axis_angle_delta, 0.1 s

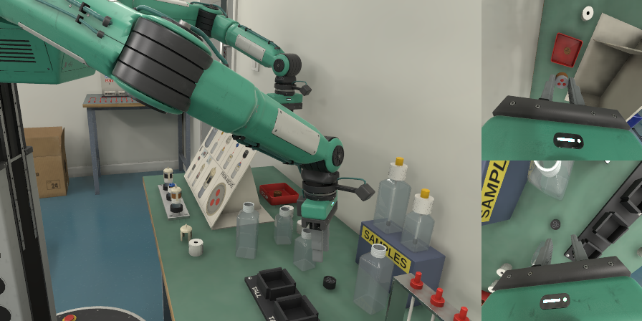R 685 -260 870, 10 -7 -99, -47 -88 2, 38. L 666 236 1005, 0 0 -100, -92 -40 0, 27. Base. Camera 480 -916 1280, 4 95 -31, 100 -4 3

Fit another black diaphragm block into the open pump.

right position: 2.3 0.2 -2.4; rotation: -0.03 -0.25 -0.97 4.8
left position: -0.1 0.0 -5.7; rotation: 0.17 -0.26 -0.95 0.8; gripper: 2.3
base: 0.0 0.0 0.0
